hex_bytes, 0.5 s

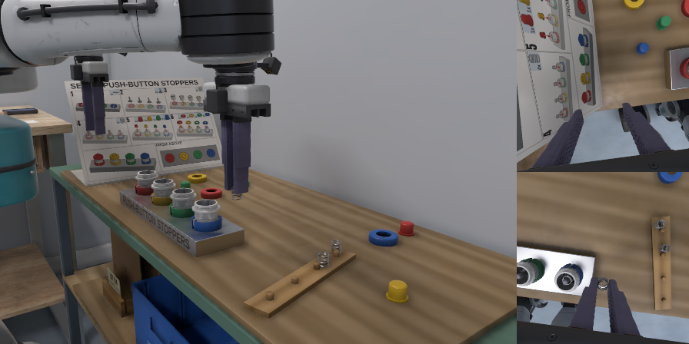R -37 208 739, 0 100 -1, 59 -1 -81, 17. L -418 179 1163, 0 100 0, 59 0 -81, 67. Base. Camera 344, 0 25 97, 100 0 0

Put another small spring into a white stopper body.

78C20F7D1800800800FF58008008008008008007A7800800800
